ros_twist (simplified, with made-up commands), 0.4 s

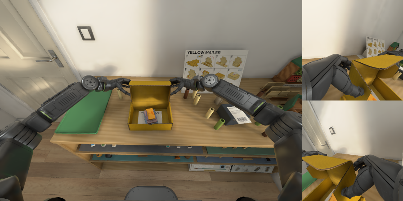R 591 -102 190, -21 80 -56, 97 25 0, 59, tips 12 4 104, 17 75 105, 4 76 105, -11 76 103, -23 77 91. L 588 109 192, -19 -81 -56, -97 23 -1, 59, tips 12 -4 105, 18 -76 105, 3 -76 105, -10 -76 102, -24 -77 91. Base. Head 0 49. Camera 133 0 620, 66 0 -75, 0 -100 0

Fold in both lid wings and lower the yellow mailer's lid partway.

right_twist: {linear: {x: -0.013, y: 0.011, z: 0.002}, angular: {x: -0.04, y: -0.04, z: 0.16}}
right_gripper: {position: 0.048}
right_thumb: {thumb_x: -0.003, thumb_y: 0.010, thumb_z: 0.001}
right_index: {index_x: 0.000, index_y: -0.015, index_z: 0.000}
right_middle: {middle_x: 0.000, middle_y: -0.013, middle_z: 0.000}
right_ring: {ring_x: 0.000, ring_y: -0.023, ring_z: 0.000}
right_little: {little_x: 0.000, little_y: -0.013, little_z: 0.002}
left_twist: {linear: {x: -0.014, y: -0.011, z: 0.003}, angular: {x: 0.04, y: -0.04, z: -0.16}}
left_gripper: {position: 0.050}
left_thumb: {thumb_x: -0.003, thumb_y: -0.006, thumb_z: -0.001}
left_index: {index_x: 0.000, index_y: 0.015, index_z: 0.000}
left_middle: {middle_x: 0.000, middle_y: 0.013, middle_z: 0.000}
left_ring: {ring_x: 0.000, ring_y: 0.014, ring_z: 0.000}
left_little: {little_x: 0.002, little_y: 0.013, little_z: 0.002}
cmd_vel: {linear: {x: 0.000, y: 0.000}, angular: {z: 0.000}}
head: {pan: 0.00, tilt: 0.00}
